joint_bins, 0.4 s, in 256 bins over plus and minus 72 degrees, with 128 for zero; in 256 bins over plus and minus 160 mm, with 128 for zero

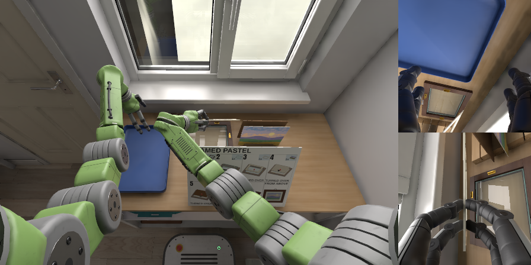R joints -38 13 43 35 -19 -99 -99, 623 -18 178, 57 -51 -64, -76 -3 -65, 0, tips 18 -6 146, 18 7 146, -18 7 146, -18 -6 146. L joints 12 35 17 49 56 -124 -131, 645 267 170, 6 -20 -98, 96 27 0, 126, tips 18 74 147, 18 -74 147, -18 -74 147, -18 74 147. Torso joints 818. Base. Head 0 56. Camera 106 2 852, 55 0 -83, 0 -100 0

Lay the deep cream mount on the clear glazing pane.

116 124 120 128 114 131 152 0 128 128 128 128 128 128 128 128 128 128 128 128 128 128 128 128 128 128 128 255 128 128 128 128 128 128 128 128 128 128 128 128 128 128 128 128 128 128
